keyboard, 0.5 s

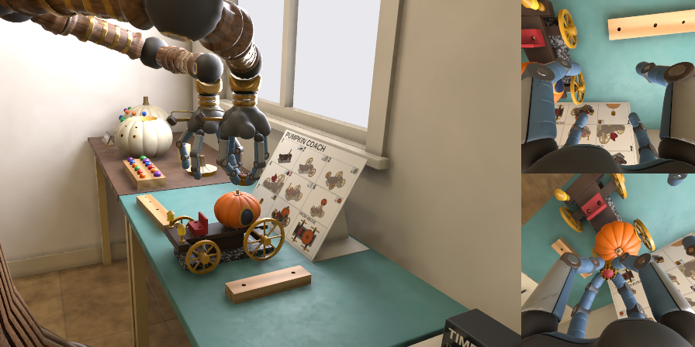R -33 326 1048, 1 100 0, 78 0 62, 25, tips 0 -22 178, 22 0 178, 0 22 178, -22 0 178. L -138 356 1235, 1 100 0, -94 1 33, 136, tips 0 78 179, 77 0 179, -1 -78 179, -78 1 179. Base. Camera 546, 1 29 96, 100 -3 0

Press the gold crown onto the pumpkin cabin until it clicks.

R> a14 f14 w23 x15 L> a51 f21 w92
